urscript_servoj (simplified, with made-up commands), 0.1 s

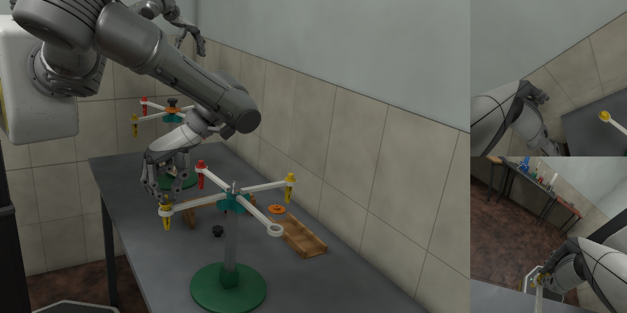R joints 65 131 -98 123 -63 91 21, 163 -502 296, 0 1 -100, -90 43 1, 3, tips 17 41 134, 26 59 135, 6 62 136, -11 47 60. L joints 68 62 -44 119 62 -93 64, 659 230 432, 0 0 -100, -100 0 0, 104, tips 9 10 133, 25 -112 135, 7 -113 135, -11 -113 131. Torso joints 768. Base. Camera -200 -1175 705, 57 72 -39, 80 -60 5
right: servoj([1.1276, 2.2806, -1.7068, 2.1446, -1.1005, 1.5860, 0.3628])
right: rq_move(247)
right: set_thumb([0.017, 0.041, 0.134])
right: set_index([0.026, 0.059, 0.135])
right: set_middle([0.006, 0.062, 0.136])
right: set_ring([-0.011, 0.047, 0.060])
left: servoj([1.1826, 1.0794, -0.7674, 2.0686, 1.0789, -1.6162, 1.1175])
left: rq_move(0)
left: set_thumb([0.009, 0.010, 0.133])
left: set_index([0.025, -0.112, 0.135])
left: set_middle([0.007, -0.113, 0.135])
left: set_ring([-0.011, -0.113, 0.131])
set_torso([0.768])
set_base([0.000, 0.000, 0.0000])

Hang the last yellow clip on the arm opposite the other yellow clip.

right: servoj([1.1130, 2.2620, -1.7312, 2.1367, -1.1069, 1.5531, 0.3509])
right: rq_move(255)
right: set_thumb([0.016, 0.044, 0.133])
right: set_index([0.025, 0.058, 0.134])
right: set_middle([0.006, 0.060, 0.135])
left: servoj([1.1825, 1.0804, -0.7666, 2.0704, 1.0797, -1.6168, 1.1183])
set_base([0.000, 0.000, 0.0001])
